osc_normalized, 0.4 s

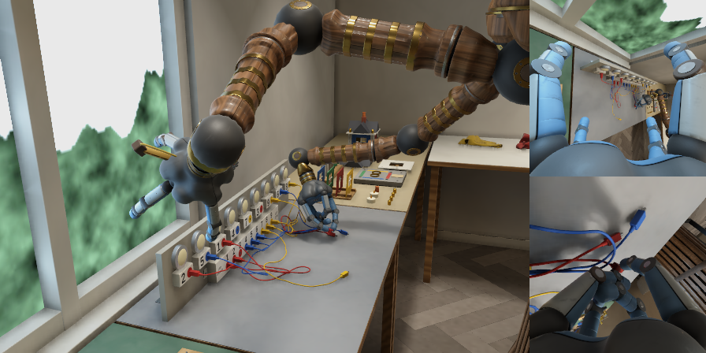R 616 -326 56, -50 40 -77, -61 47 64, 0, tips 0 18 154, 18 1 180, 0 -23 110, -8 -1 175. L 704 454 439, 61 -61 -51, 56 -13 82, 195, tips 0 110 179, 110 0 179, 0 -110 179, -110 0 179. Base. Camera 186 1275 747, 37 -88 -29, -93 -38 -3

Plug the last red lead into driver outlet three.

[0.005, 0.007, 0.031, 0.000, 0.000, -0.021, 1.00, 0.000, 0.005, -0.014, 0.000, 0.000, 0.000, 0.000, 0.000, 0.000, -0.009, 0.000, 0.002, 0.000, 0.000, 0.000, 0.000, 0.000, 0.000, -1.00, 0.000, 0.000, 0.000, 0.000, 0.000, 0.000, 0.000, 0.000, 0.000, 0.000, 0.000, 0.000, 0.000, 0.000, 0.000]
